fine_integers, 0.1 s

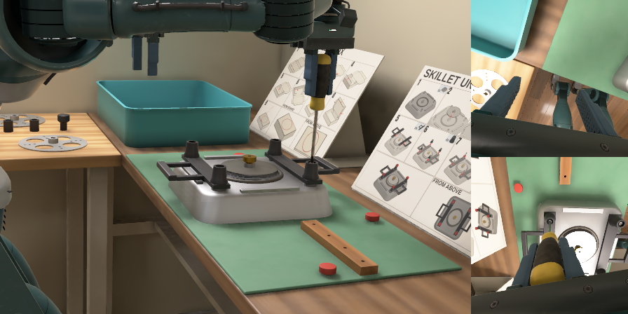R 542 -179 1039, 0 0 -100, -100 -8 0, 29. L 400 296 1011, 1 -1 -100, 0 -100 1, 80. Base. Camera -233 -1226 1241, 49 84 -25, 87 -49 6
54168,-17891,103895,-23060,21321,-60,2878,40023,29575,101087,31330,-59,216,8030,0,0,0

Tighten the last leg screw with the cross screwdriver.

54119,-17902,103595,-16873,26471,-16,13,40074,29583,101061,31329,-59,201,8030,1,-3,-5
